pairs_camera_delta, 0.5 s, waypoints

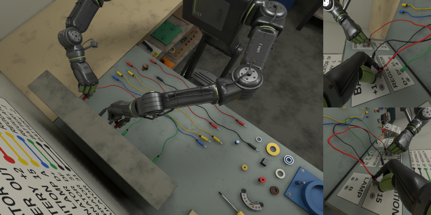R -309 -55 805, -35 75 57, 79 56 -25, 0, tips 16 36 124, 16 58 127, 6 45 63, -11 43 56, -22 42 51. L -168 61 753, -37 72 59, 75 60 -28, 0, tips 16 -36 125, 18 -58 126, 6 -45 63, -10 -43 56, -22 -42 51. Base. Camera 922, -5 -37 -93

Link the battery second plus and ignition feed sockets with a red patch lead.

R: position x=-3 y=+2 z=+0 rotation rx=-0.1 ry=-0.1 rz=+0.1 grip=-1 thumb thumb_x=+1 thumb_y=+16 thumb_z=-6 index index_x=+3 index_y=-20 index_z=-8 middle middle_x=+0 middle_y=+0 middle_z=+0 ring ring_x=+0 ring_y=+0 ring_z=+0 little little_x=+1 little_y=+0 little_z=+1 | L: position x=-1 y=+2 z=+0 rotation rx=-0.2 ry=-0.1 rz=+0.0 grip=+1 thumb thumb_x=+0 thumb_y=-19 thumb_z=-7 index index_x=+2 index_y=+19 index_z=-7 middle middle_x=+0 middle_y=+0 middle_z=+1 ring ring_x=+0 ring_y=+0 ring_z=+0 little little_x=+0 little_y=+0 little_z=+0
